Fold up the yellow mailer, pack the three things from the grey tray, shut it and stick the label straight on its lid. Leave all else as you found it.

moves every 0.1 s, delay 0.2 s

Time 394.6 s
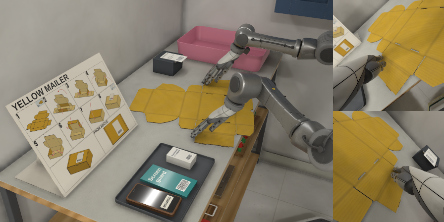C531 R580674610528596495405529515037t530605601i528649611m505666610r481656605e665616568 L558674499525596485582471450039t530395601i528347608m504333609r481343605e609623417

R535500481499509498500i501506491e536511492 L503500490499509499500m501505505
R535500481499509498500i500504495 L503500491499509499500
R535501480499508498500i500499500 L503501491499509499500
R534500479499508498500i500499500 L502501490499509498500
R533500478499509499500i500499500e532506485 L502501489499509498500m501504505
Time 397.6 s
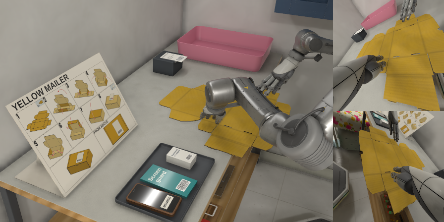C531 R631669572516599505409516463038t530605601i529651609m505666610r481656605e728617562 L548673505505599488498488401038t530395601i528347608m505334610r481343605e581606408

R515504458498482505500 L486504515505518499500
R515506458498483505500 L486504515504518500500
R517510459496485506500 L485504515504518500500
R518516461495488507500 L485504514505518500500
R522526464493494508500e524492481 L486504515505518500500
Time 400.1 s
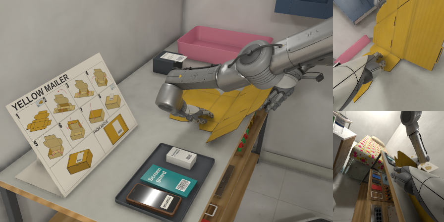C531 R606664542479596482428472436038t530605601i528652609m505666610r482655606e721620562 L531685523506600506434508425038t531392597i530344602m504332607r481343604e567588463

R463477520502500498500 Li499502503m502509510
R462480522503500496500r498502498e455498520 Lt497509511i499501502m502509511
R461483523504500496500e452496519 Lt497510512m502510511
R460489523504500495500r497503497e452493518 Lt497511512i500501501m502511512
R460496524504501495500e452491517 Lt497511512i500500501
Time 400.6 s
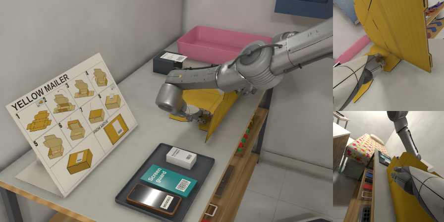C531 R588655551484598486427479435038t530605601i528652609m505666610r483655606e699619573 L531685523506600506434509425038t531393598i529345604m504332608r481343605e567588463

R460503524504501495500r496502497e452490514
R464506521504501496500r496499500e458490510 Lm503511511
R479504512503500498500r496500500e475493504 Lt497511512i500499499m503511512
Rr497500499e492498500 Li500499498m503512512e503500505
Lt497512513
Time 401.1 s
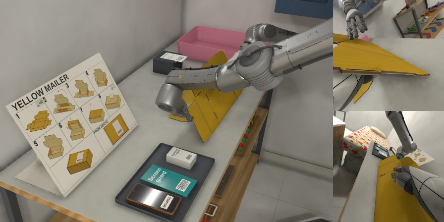C531 R570656562492599492426489433038t530605601i528652609m505666610r480658604e677614579 L531685523506600507434509425039t531394598i529344604m504333608r481344605e567588463

Rr499497502 Lt497513514
Rr500497502 Lt496513514i500499499m502512512
Rr499503496 Lt496514514
Rr499504493 Lt496515515i501497496
Rr499505492 Lt497510512
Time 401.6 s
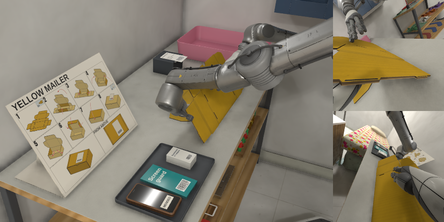C531 R570656562491599492426488434038t530605601i528652609m505666610r480654609e678614579 L531685524506600507434509425040t531396599i529345605m505334609r481344605e567588462

Rr500504493 Lt498508510m503512512
Rr500503493 Lt498507509
Lt497510511
Lt497509511m502513513
Rr498504493 Lt498509510
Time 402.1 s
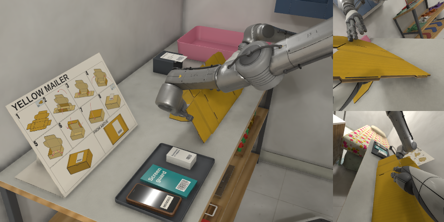C531 R570656562491599492426488434038t530605601i528652609m505666610r481657602e678614578 L531685523506600507434509425040t531395599i529344604m505334609r481344605e567588462

Rr499501498 Lt498507509
Rr499500501 Lt498506507
hold
Rr499498504 Lt499502503m502514514
R500500500 Lt499504505
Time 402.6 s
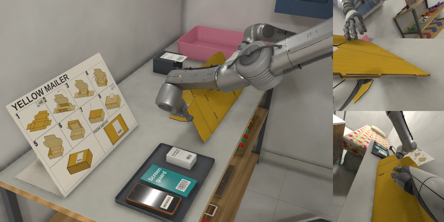C531 R570656562491599492426488434038t530605601i528652609m505666610r481659600e678614578 L531685523506600507434509425039t531394598i529344604m505333609r481344605e567588462

Rr499498504 Lt499503505
Rr499498504 Lt499502504m502515515
Rr499497504 Lt500501502m502516515
Rr499498503 Lt500501501
Rr499497503 Lt499502502m502516516
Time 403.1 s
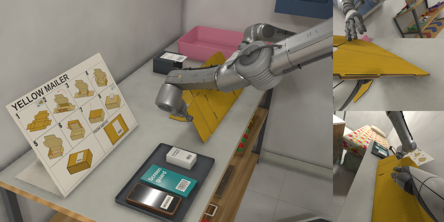C531 R570656562491599492426488434038t530605601i528652609m505666610r481658603e678614579 L531685523506600507434509425038t531393598i529344604m505333608r481344605e567588462

Lm502517516
Lm502517517
Rr499498502 Lm502518517
R500501500r500498503 Lt500501502
R499502500 Lt500501501m502519518
Rr500499502
R500500499 Lm501519518
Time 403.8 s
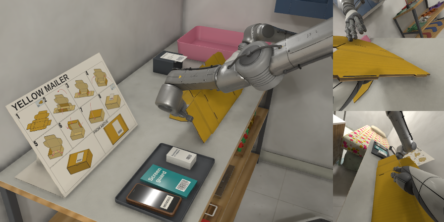C531 R570656562491599492426488434038t530605601i528652609m505666610r481656606e677614578 L531685523506600507434509425038t531393597i529344604m505333608r481344605e567588462

Rr499500500
R501500499r499499501 Lm501520518
R513497492499501501500 Lt500499500m501520519
R530493482497501503500r499500499
R541495475496500505500 Lm501521519
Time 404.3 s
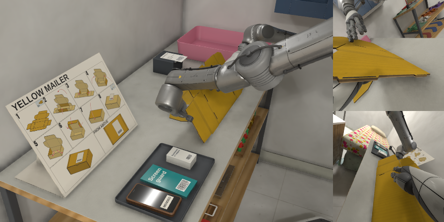C531 R572656561491599492426488434038t530605601i528652609m505666610r481655607e680615578 L531685523506600507434509425038t531393597i529344604m505333608r481344605e567588462

R544501473495500506500 Lt500500499
R543508474495500505500 Lt500501500
R542514475495500504500i500499500r500500501e546506478 Lt499503504m501521519
R540519475496499503500i501503496r500501500e543504476 Lm502521519
R539523477498500502500 Lt500501502
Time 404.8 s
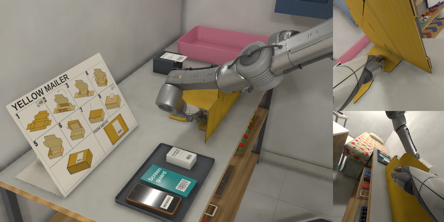C531 R594657548482597484427476436037t530605601i528651610m505666610r480656606e706620570 L531685523506600507434509425038t531393598i529344604m504334609r481344605e567588462

R533522482499500501500r501500499 L500500496493500505500t499502503
R526519488r501501499 L502490496492500506500m502521519
R520516492r500500499 L505483495492500506500m501520517
R520516493 L506479496493499505500m501519515
R523524494501500499500 L513473503494497505500i500499498m501510507
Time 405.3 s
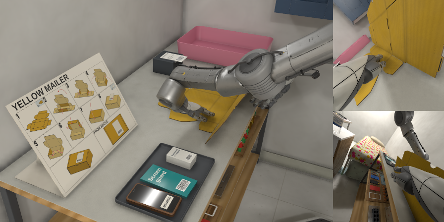C531 R610669540479596482428472436038t530605601i529652609m505666610r481656605e722619562 L532679523502600501434502425034t531395601i529344604m505347622r481344605e565591450

R526534494e516498490 L524467511495495504500m501505502
R528541495501500499500e514498490 L535472518497494503500m499487490
R527543496501500499500e510498493 L543485521499494501500i500498498m499481484
R524544500e505498498 L545496520500494500500m499486488
R522545505e501499503 L542501516500494500500i500498497m500492492
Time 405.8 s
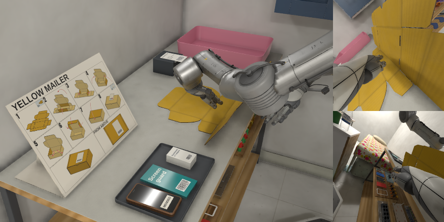C531 R622686538481597483428474436038t530605601i529652609m505666610r481656605e731618557 L545668529497600495441495420035t531395601i529345605m505343618r481344605e565593438

R521545509500500500500e497499507 L535505506501495499500
R520543510499500501500e494500509 L529508497502495499500i500501501
R514529507 L524511490502495499500
R506512503 L520514488502495499500
L517516489502495499500
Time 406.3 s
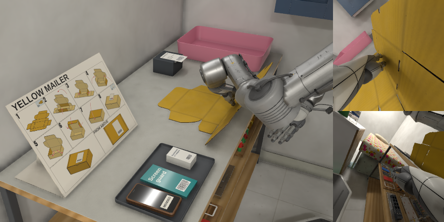C531 R632708542480596482428473436038t530605601i529652609m505666610r481656605e730617560 L563671532499600497450497414039t530395601i529344604m505335611r481344605e572601432

L515518491502495499500i500501501
L511519495503494499500
L506520497503493499500
L502520499502494499500
L501518499
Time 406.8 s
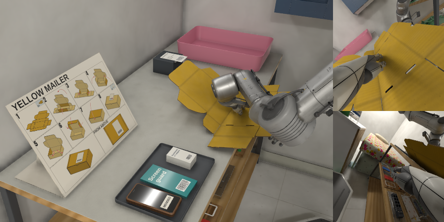C531 R632708542480596482428473436038t530605601i529652609m505666610r481656605e730617560 L569681530501600501460501408039t531395601i529345605m505335610r481343605e580608427

L500514499
L500512499m499503503r498503504
L501510499m499504505r498504505
Lr497505506
Lr497506507
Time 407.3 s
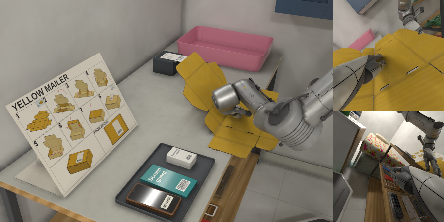C531 R632708542480596482428473436038t530605601i529652609m505666610r481656605e730617560 L569685530502600506461507408038t531392597i529344604m505331606r482340601e582609427

R501499500 Lt499504505m499506507
Lt499505506m499507508
Lm499507509r497506507
R500499500 Lt498506507i500501502m499507509r497507507
R502487504501499499500 Lt498507508m499508509r497507508
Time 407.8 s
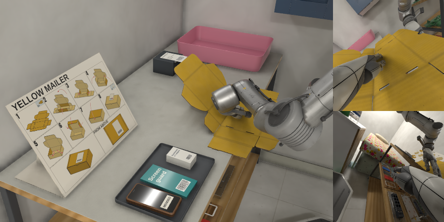C531 R633708542480596482428473436038t530605601i529652609m505666610r481656605e730617560 L569685530502600507461507408038t531392597i529345604m505331607r482341602e582610427

R505472509501497499500 Lt498508509i500501500m500509509r497508508
R508463508501497499500 L500508497t498507508i500504504r497508508
R509461504 Lt498506507i500505505r497508508
R504460501501499499500 Li501500499m500508508
R498460502502500498500e511494501 Lt498507509i501500498m500508508
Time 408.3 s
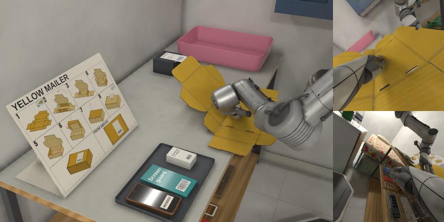C531 R636693545482597483429476433038t530605601i529652609m505666610r481656605e737613564 L569684531503600508461509408036t531393597i528346606m504334609r481346607e582609427

R490461506503500496500r500499501e501499502 Li501500498m500508508r498504504
R484463509505500494500 Li501500498m500508509
R477465513507500492500r500501499 Lt497511513i501501498r498503503
R473469515509500490500r499503497 Lt497512514i501500498m501508509r498502503
R469477517511500488500 Lt496513515r498502502
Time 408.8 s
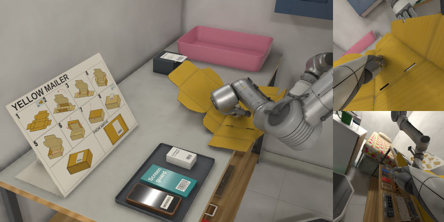C531 R631676549491599491428487432038t530605601i529652609m505666610r484653609e736612567 L569684531504600508461509408035t532391595i529344604m504334609r481346608e582609427

R465486517512501488500r495507494e449512512 Lt496514516i501498496r498502502
R466500516511502489500r489508492e452512507 Lt496515516i500500501r498502502
R473513511508502491500r488507493e460510501 Lt497513513r499502502
R485515506505502495500r489504495e476506499 Lm504508509
Rr485502497e489504498 Lt496515515i499501502r499502502
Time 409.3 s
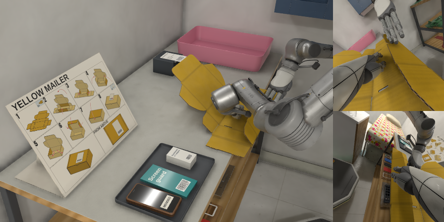C531 R616672557509599510429514430038t530605601i529652609m507667609r493659602e714617573 L569684531503600508462508408040t530396600i529345603m502334610r480345606e582609427

Rr482501499 Lt496516515m505508508
R496506501502503495500m496498502r481499501 Lt496516516m506507507r500501501
Rm496498503r481498502 Lt497510511m506507507r500500501
Rm495497503r480497503 Lm507507507
Rr480497503 Lt497510510r500500501
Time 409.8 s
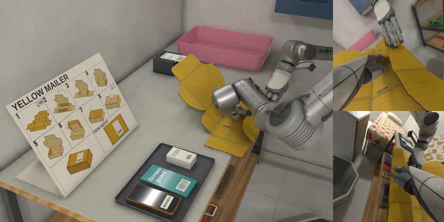C531 R616673557508599509430512430038t530605601i529652609m507667609r490661600e713617573 L569684531503600507463508407041t530397601i529345605m502335610r480345607e582610427

Rr479496504 Lt496515515m507508508r500504504
Rm496498502r478495505 Lt498508509r500501500
Rr478494505 Lt498506508m508508508
Rm497498503r477494505 Lt499505506r499499497
Rr477493505 Lt499504505r499499497
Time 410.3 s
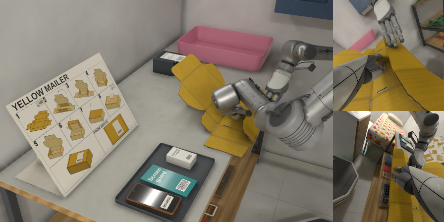C531 R616673556507599509431512429038t530605601i529652609m504666610r488660601e714617573 L569684531503600507463508407040t530396601i529345605m504334610r482345608e582610427

Rr476492506 Lt499503504r499499497
Rm498499501r476491506 Lt499502504r499499497
R497506504i500499500r475491507 Lt500501503m507509510r499499497
Ri500503496m499500500r475491507 Lt499504505r499500497
Rm499499500r474490507 Lt500501501r498499496
Rm500499500r473489508 Lr499501498
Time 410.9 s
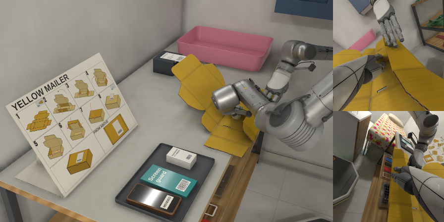C531 R616673556507599509431512428037t530605601i529650611m503665611r486659602e714617574 L569684530502600507463507407039t531394598i529345605m504332608r481343605e582610427

Rr474488508 Lr499499498
Rm501499501r474487509 Lt500501502r500499501
Rm501501499 Lt500501502i501501501r501499501
Rm501501499r480486510 Lt500500501m507512513r501502503
Rm501501499r481486510 Lt500500501m507513514r501501502
